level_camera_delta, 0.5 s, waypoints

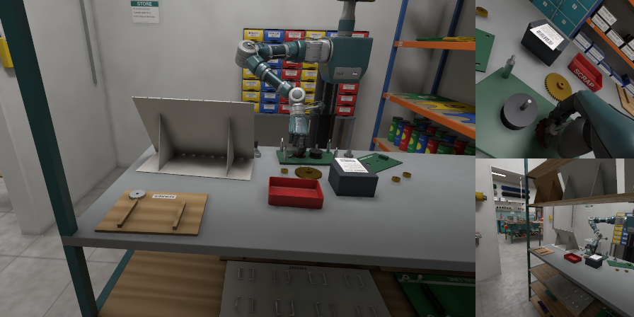R 266 417 1077, -1 100 0, -1 0 -100, 9, tips 15 34 124, 24 57 125, 6 59 125, -10 40 63, -21 39 57. Base. Camera 455, 1 39 92, 100 -2 0

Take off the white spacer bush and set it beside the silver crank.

R500475499500500500491t502515496i498493498m500494497r500500495l500500497 B500500500
